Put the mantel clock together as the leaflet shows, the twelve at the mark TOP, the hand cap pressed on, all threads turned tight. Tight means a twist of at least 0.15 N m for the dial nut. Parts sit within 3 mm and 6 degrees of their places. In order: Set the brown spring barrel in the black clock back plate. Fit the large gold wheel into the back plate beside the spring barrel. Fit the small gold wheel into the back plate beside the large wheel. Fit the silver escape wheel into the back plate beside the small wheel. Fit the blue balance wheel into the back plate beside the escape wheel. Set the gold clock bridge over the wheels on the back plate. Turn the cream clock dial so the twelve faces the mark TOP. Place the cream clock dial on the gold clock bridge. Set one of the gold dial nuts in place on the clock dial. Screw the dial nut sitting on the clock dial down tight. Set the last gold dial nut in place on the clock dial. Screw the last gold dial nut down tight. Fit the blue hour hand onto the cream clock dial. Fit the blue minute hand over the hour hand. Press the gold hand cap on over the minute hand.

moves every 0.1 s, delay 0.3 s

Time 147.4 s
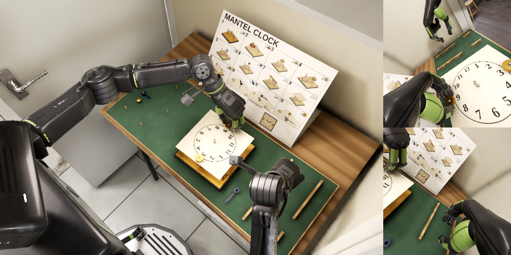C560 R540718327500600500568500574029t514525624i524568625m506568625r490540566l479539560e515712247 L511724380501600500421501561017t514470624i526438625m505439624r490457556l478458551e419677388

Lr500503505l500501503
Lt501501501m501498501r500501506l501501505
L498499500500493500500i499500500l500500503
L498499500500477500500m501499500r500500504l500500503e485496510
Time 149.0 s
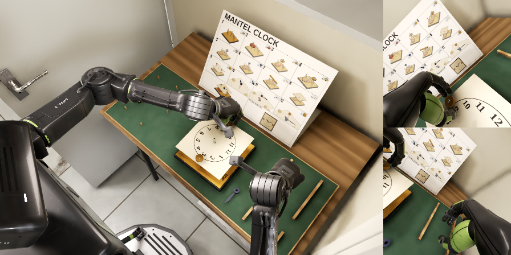C560 R540718327500600500568500574029t514525624i524568625m506568625r490540566l479539560e515712247 L511724380501600500433501426027t515474625i524432625m506432625r490460566l479461559e420679387

Lt503472488i498510495m499512493r500500497l500500497
Lt503468485i498515494m499515493
L499498500501502500500t502473489i498513496m500512496r500500497l501499497
L499498501501512500500t503471487i497514495m500513495r500500497e494496506
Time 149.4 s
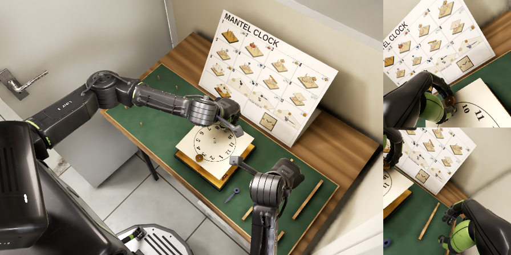C560 R540718327500600500568500574029t514525624i524568625m506568625r490540566l479539560e515712247 L511725380501600500438500421016t516468624i524437625m506437624r490460565l479461558e421679386

L499498501500522500500t503467484i497516494m500515493r500500497l501499498
L499498501499526500500t504465482i497517493m500516492r500500497l500500498
L499498501500526500500r500500497l500500498
L500498501500527500500l500500498
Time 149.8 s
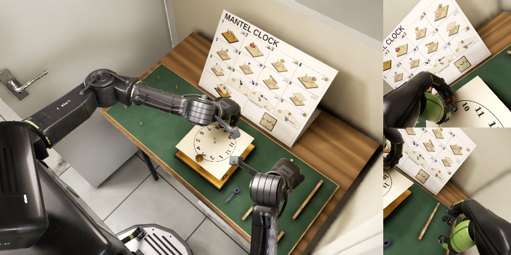C560 R540718327500600500568500574029t514525624i524568625m506568625r490540566l479539560e515712247 L510725380500600501426501432015t516467624i523437625m506438624r490460561l479460555e418678388

L500498500500527499500t502465483m499515493r499499498l500499498
L500498500499527499500e491496506
L500498500499526499500
L500498500500527500500r500499499l500499499
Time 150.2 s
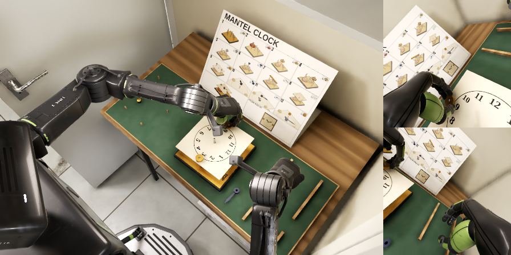C560 R540718327500600500568500574029t514525624i524568625m506568625r490540566l479539560e515712247 L510725380500600501406501465015t516467624i523437625m507438624r490460558l479460552e413678392

L500498500500527500500
L500498500500527499500
L500498500500527499500r500499499
L500498499500527499500
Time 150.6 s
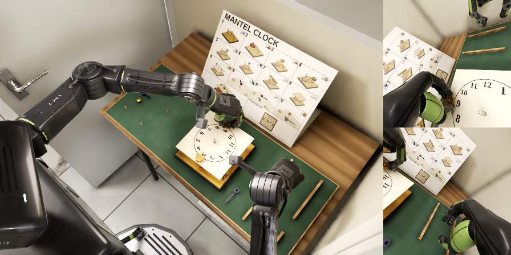C560 R540718327500600500568500574029t514525624i524568625m506568625r490540566l479539560e515712247 L511724380500600501400500504015t516467624i523437625m506438624r490458557l478458551e411677393

L500499499499527500500
L500498499499527500500
L499498498500525500500t499465482r500499500
L499498498500515499500
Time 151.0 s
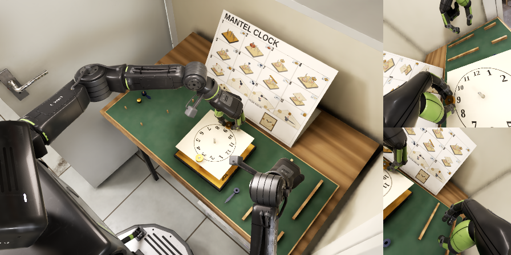C560 R540718327500600500568500574029t514525624i524568625m506568625r490540566l479539560e515712247 L511725380501600500409501541015t518467624i523437625m506439624r490458556l478458551e414678391

hold
hold
hold
Lt497475490i499513496m500510496
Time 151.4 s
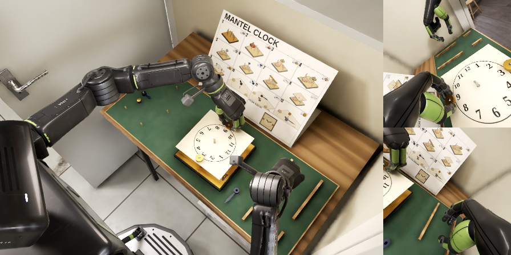C560 R540718327500600500568500574029t514525624i524568625m506568625r490540566l479539560e515712247 L511725381502600500421501561014t519467624i523437625m506439624r490457556l478458551e418679388

L499498498500501500500t499492498i500504499m500503499
Lt500501500i500499500m500499500
Lt500503500i499496500m500497500
Lt499505499i499494500m500495500
Lt498506499i500494500m500493500r500500503l500501501
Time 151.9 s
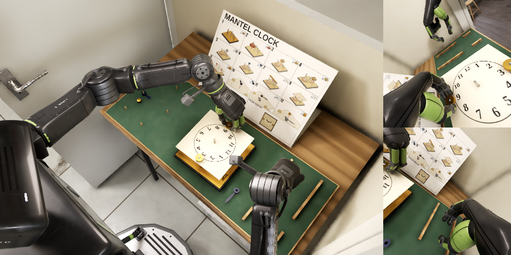C560 R540718327500600500568500574029t514525624i524568625m506568625r490540566l479539560e515712247 L511724380502600500421501561017t519469624i524436625m506438624r490457556l478458551e418679388

Lt497505500i501499500m500496500r500501504l501502505
Lt497502501i501500501m500498501r500502507l500502504
L498499500500496500500l500500504
L498499500500481500500r500500503l500501504e488496509
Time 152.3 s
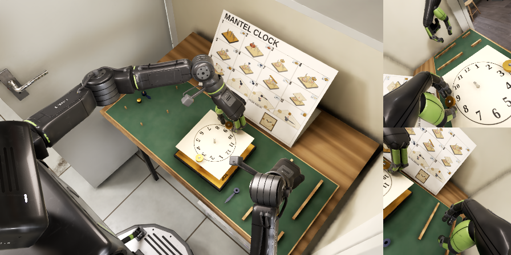C560 R540718327500600500568500574029t514525624i524568625m506568625r490540566l479539560e515712247 L511724380502600500421501561030t517476623i523430625m506431624r490457559l478459553e419679388

L498500500500466500500r500500502l501501504
L497499500500459500500e481497511
L497499499500459500500r500501501e490505504
L499499499500459500500r500501501
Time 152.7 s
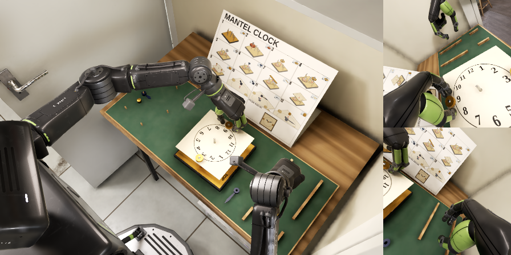C560 R540718327500600500568500574029t514525624i524568625m506568625r490540566l479539560e515712247 L511724380501600501408501539030t515476624i524431626m506431625r490459564l479461558e414677391

L500499499500458499500
L499499499500457499500
L499499499500457500500
L499499500500457500500e525497486
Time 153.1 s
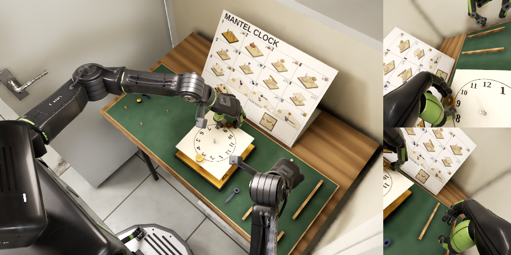C560 R540718327500600500568500574029t514525624i524568625m506568625r490540566l479539560e515712247 L511724380501600501402501479030t515476624i524431626m506431625r490460565l479461559e411678392

L499499500500460500500t500494500i500507500m500506500
L499499500500475500500t500489500m500511500
L498499499500490501500t500495500i500507500m500505500
Lt500500499
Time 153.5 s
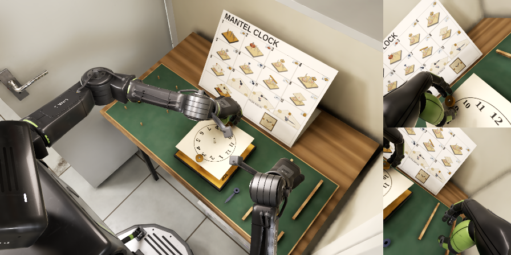C560 R540718327500600500568500574029t514525624i524568625m506568625r490540566l479539560e515712247 L511724380501600500432501427027t515475625i524432626m506432625r490460566l479461559e420678387

Lt501486495i499508497m500507496r500500499l500500499
Lt502472489i497514494m499514493r500500497l500500497
L498499500500502500500t503470488i497515494m499515493l501500497
L498499500500511500500t503468486i497516494m499516493r500500497
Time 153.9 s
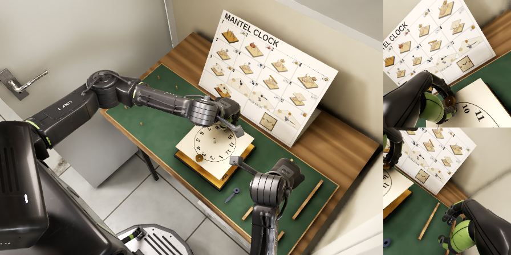C560 R540718327500600500568500574029t514525624i524568625m506568625r490540566l479539560e515712247 L511724380500600500439500421018t516470624i524438626m506437625r490460565l479461559e422678386

L498499501500521500500t503465484i497518493m500517492r500500497l501499497
L498499501500525500500t503464482i497519492m500518491e485496511
L498499500500527499500t501464482m499517492r500500497l500500498
L499499499500527499500t498465483m498515492r500500497l500500498
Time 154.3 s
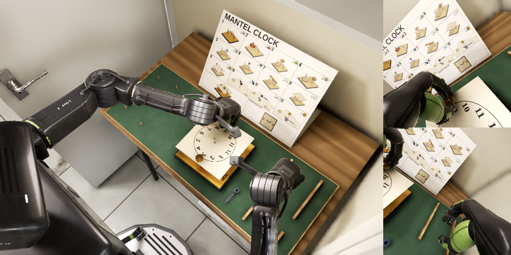C560 R540718327500600500568500574029t514525624i524568625m506568625r490540566l479539560e515712247 L511725380500600500427500431015t518468624i524439625m506439625r491460561l479461556e419678388

L499499499500527500500t495466484m499514493
L498498501500526500500t494470486i496517493r499499498l500499498
L498498502500527500500t492472487i496515494
L499498502500527500500t491473488l500499499
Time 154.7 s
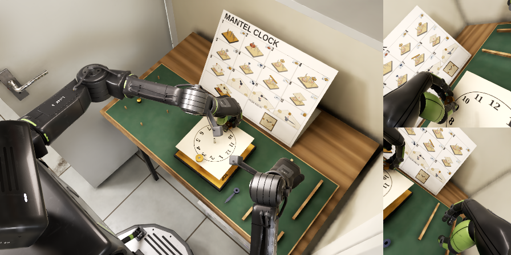C560 R540718327500600500568500574029t514525624i524568625m506568625r490540566l479539560e515712247 L511725379501600501407501465010t523465623i525441625m503440624r491460558l479460553e413677392

L499498502499526500500t490474488i498514494r500498499l500499499
L498498502499527499500t488475488m502514493
L499498502500527499500t487475489i498513495
L499498502500527500500t486476489i497512496m501513494
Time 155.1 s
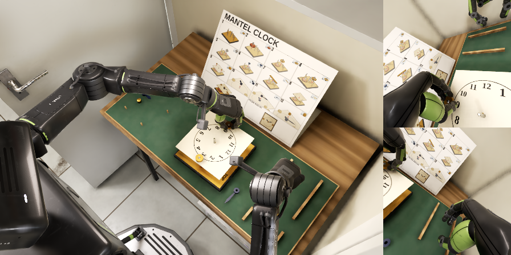C560 R540718327500600500568500574029t514525624i524568625m506568625r490540566l479539560e515712247 L511725379500600500400500502010t524465623i524441625m504440624r490459557l478459551e411677393

L499498501500527500500t484476489i497511496m501512494
L499498506501527500500t485479490i498506498m500514494
L500498507500525499500t497478490i498507497
L500499508500516499500t496482493i499507498
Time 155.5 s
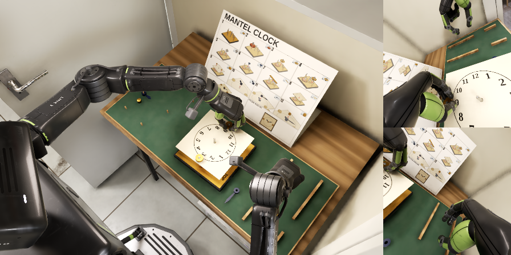C560 R540718326500600500568500574029t514525624i524568625m506568625r490540566l479539560e515712247 L511725378501600500409501541004t522462622i523447623m506439625r490458556l478459551e414679391

Lt495485494i499505498m498513495
Lt493490496i499506498m498511496
Lt492494498i499506498
Lt494497499i499505498m499509496l500499500
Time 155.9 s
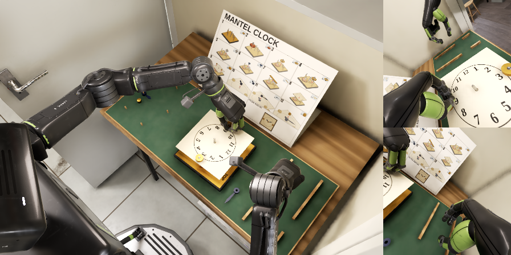C560 R540718327500600500568500574029t514525624i524568625m506568625r490540566l479539560e515712247 L511725378501600499422502562000t526453620i523447624m507441624r490458556l478459551e419679388

Lt493502501i500501499m499505498r500500502l500500501
Lt491514504i501493501m500496500r500501504l501502505
Lt490521504i501487501m500490500r500501506l501502507
Lt489524505m500490501r500501504
Lt487527504i500493500m500493500l500501504
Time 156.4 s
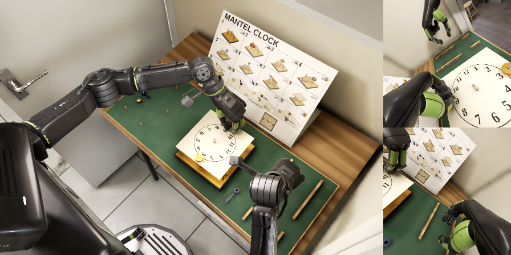C560 R540718327500600500568500574029t514525624i524568625m506568625r490540566l479539560e515712248 L511724378502600499422502562000t527454620i523442625m506440625r490458558l478459553e419679388

Lt486521502m500498500r500500502l500500502
Lt494505500
L498499498500497500500t497499500r500500502l500500501
L497499499501484500500t500496500r500501502e489495509
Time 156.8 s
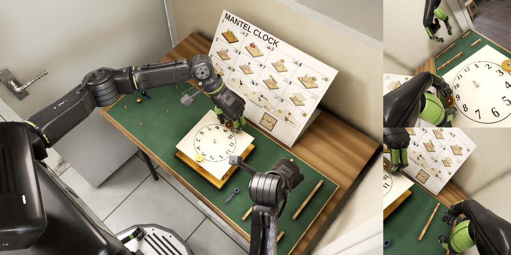C560 R540718328500600500568500574029t514525624i524568625m506568625r490540566l479539560e515712248 L511725381502600499421502561034t515480624i524431625m506430625r490459563l479461559e419679388

L497499500500471500500t502489499i500503499m500503499r500501501l500500499
L498499500500464500500t504484497i499507499m500506498r500500497l501500497
L498499499500462500500t503483496i499508498m500508497r500500497
L499498499500463499500t501505501i500497501m500497501r500500502l500500501
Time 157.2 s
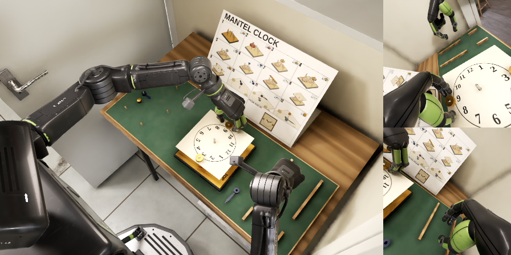C560 R540718327500600500568500574029t514525624i524568625m506568625r490540566l479539560e515712247 L511724380501600501409501542031t513477624i524432625m506431625r490460565l478461559e414677391

L500498499500465499500t500501501i500500501m500499501
L499498500499477499500t502485496i499508498m500507498r500500501l500499500
Lt504468487i498517494m499516494r500500497l501500497
L499499500500498500500t505465483i498517493m499516493l501500497
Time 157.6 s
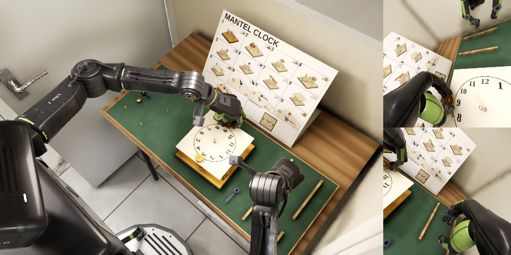C560 R540718327500600500568500574029t514525624i524568625m506568625r490540566l479539560e515712247 L511724380501600501401501490024t515472624i523433625m506433624r490460565l478461559e411675393

L500498500500502500500t505468486i498517494m499513495r500500497l501500498
L499498499500512500500t504475490i498513496m500509497r500500497l500500498
L500499499500522500500t504471488i497515495m500511496l500500498
L500499499500527500500t503472488r500500497l500500498
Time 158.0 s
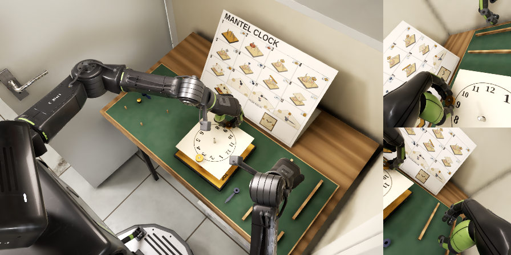C560 R540718327500600500568500574029t514525624i524568625m506568625r490540566l479539560e515712247 L511724380501600500401501483015t514468623i524437624m505439623r490460562l479460556e411675393

L499499499500528500500t501476491i498514496m500507497l500499498
L499499498500529500500t500473488i499517494m500508496r500499497l500499498
L499499498500529500500t499470486i498519493m500509495l500499498
L500499498500529500500t498467484i497521492m501511494
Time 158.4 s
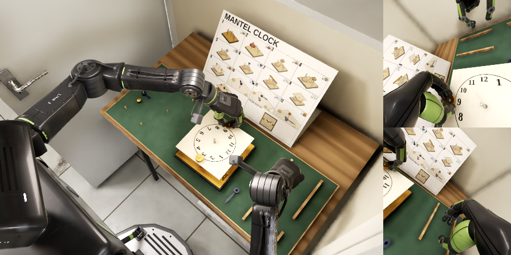C560 R540718327500600500568500574029t514525624i524568625m506568625r490540566l479539560e515712247 L511724381501600501402501519014t519467623i523435625m505441623r491460559l479460553e411676393

L499499497500527500500t495468485r499499499l500499499
L499499496500517500500
Lt490469484i497522491m500508495r499498499
hold
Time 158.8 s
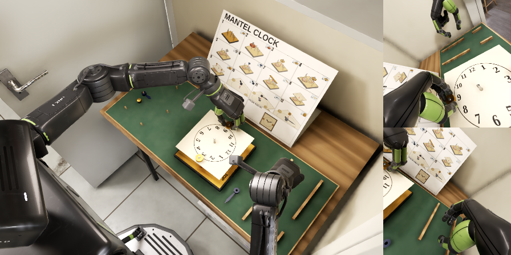C560 R540718327500600500568500574029t514525624i524568625m506568625r490540566l479539560e515712247 L511725381502600500417501556011t525465623i523435625m505443623r490459557l478459551e417678389

Lt487469484
Lt494476489i498517494m500506496
L498498496500502501500t496492498i500506499m501502499
Lt500501500i500499500m501499500
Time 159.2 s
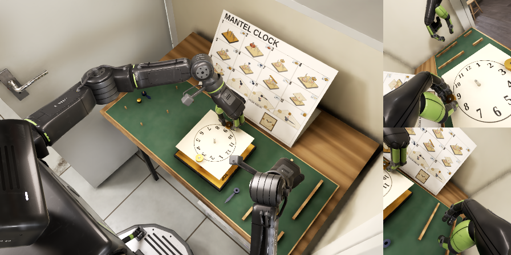C560 R540718327500600500568500574029t514525624i524568625m506568625r490540566l479539560e515712247 L511725381502600500420501560011t526465623i523435625m505443623r490457556l478458551e418678389

Lt500504500i500497500m500497500
Lt499505500i500495500m500494500
Lt493509501i500493500m501487502r500502504l500502504
Lt490509501i500497500m501487501r500501504l500501503
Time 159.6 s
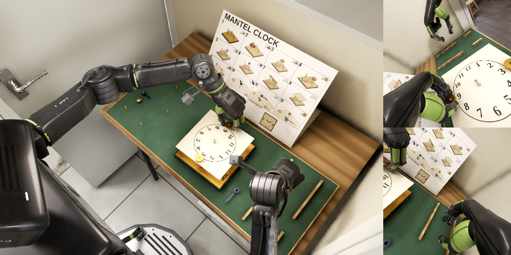C560 R540718327500600500568500574029t514525624i524568625m506568625r490540566l479539560e515712247 L511725381501600500421501561014t527468623i523433625m505443623r490457556l478458551e419678388

L498500501t492505501i500501500m501493501r500502507l501502505
L499499501t495500501m501499501l501500503
L498490501r500501505l500500503
L495482502500498499500r500500502l500500502
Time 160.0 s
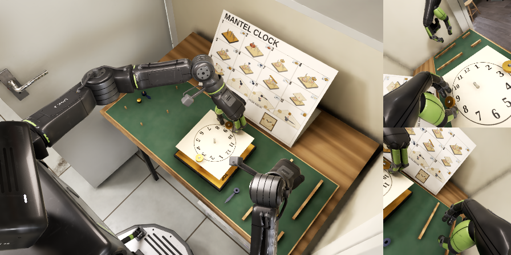C560 R540718327500600500568500574029t514525624i524568625m506568625r490540566l479539560e515712247 L511724380501600500421501561033t518477624i523429625m505429625r490459561l478460555e419678388

L482484510500492499500t499500500r500500502e477493515
L467492519500485500500l501500501e461496522
L457500526500481500500l501500501e450500523
L454506528500479500500e448503519
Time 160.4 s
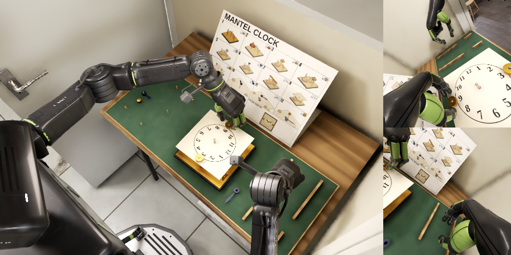C560 R540718327500600500568500574029t514525624i524568625m506568625r490540566l479539560e515712247 L508720382502600500418501557030t516476625i523430625m506430625r490460565l478460558e414675391

L454509528500479500500l500501501e447503514
L454509527500479500500e449500510
L454510527500479500500e449500506
L455510528499479500500e453499503
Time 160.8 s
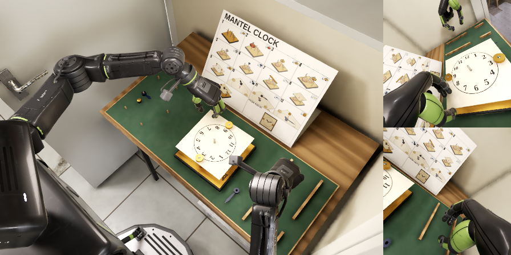C560 R540718327500600500568500574029t514525624i524568625m506568625r490540566l479539560e515712247 L490721394502600501405501530031t515476625i523430625m506430625r490460566l479461559e392676400

L455511528499479500500
L454511528500479501500
L455510527500479501500
L455511527500479500500
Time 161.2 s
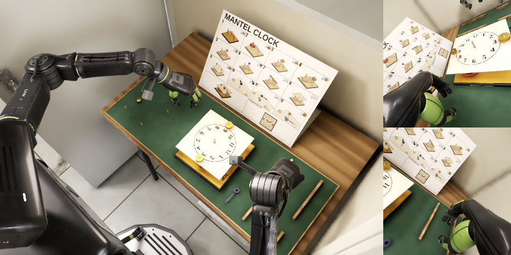C560 R540718327500600500568500574029t514525624i524568625m506568625r490540566l479539560e515712247 L471726406502600500400502499031t515476625i523430625m506430625r490460566l478461560e370675402

L455511527500479500500
L455511527500479500500
L457510526500479501500
L459509524500481501500
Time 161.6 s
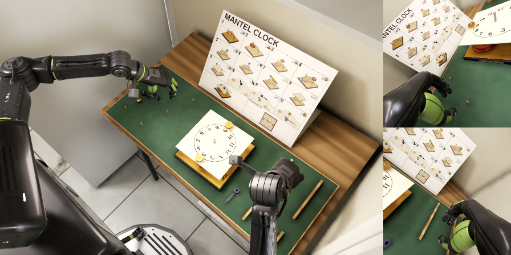C560 R540718327500600500568500574029t514525624i524568625m506568625r490540566l479539560e515712247 L451731418501600500405501468031t515476625i523430625m506430625r490460566l478461560e353675399

L469507518501486500500
L480504512501490500500
L491501505
hold
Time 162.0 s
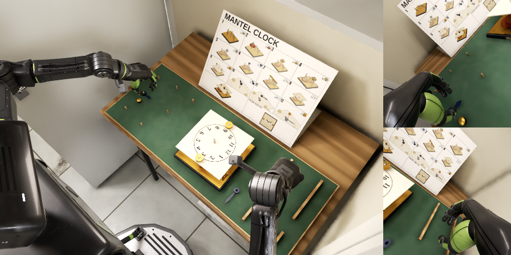C560 R540718327500600500568500574029t514525624i524568625m506568625r490540566l479539560e515712247 L435736429501600501417501444031t515476625i523430625m506430625r490460566l478461560e341673395

L500499499
hold
hold
hold
hold
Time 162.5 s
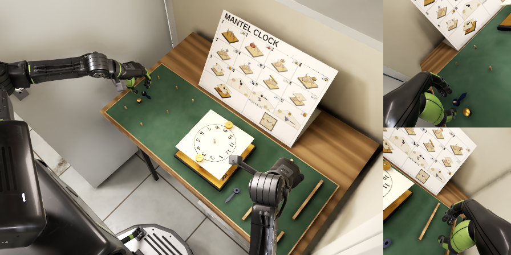C560 R540718327500600500568500574029t514525624i524568625m506568625r490540566l479539560e515712247 L432736431501600501420501440031t515476625i523430625m506430625r490460566l478461560e340673394

L501499498
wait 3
L500503499t500497500i500501500m500502500
L500509499t500496499i500502500m500502499r500499498l501499498e504500502
L501512499t500497500i500501500r500499500l501500500
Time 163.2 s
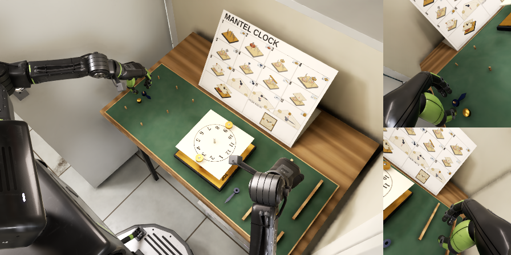C560 R540718327500600500568500574029t514525624i524568625m506568625r490540566l479539560e515712247 L433736430501600501420501441031t515476625i523430625m506430625r490460566l478461560e340673394

L501511500t500497500i500502500m500502500r500500498l500500499
L500511499t500499500i500501500m500500501r500500501l500500501
L499508499t500498499i500502500m500501500r500500499l500500499
L499503499t500502500i500501500r500500501l500500501
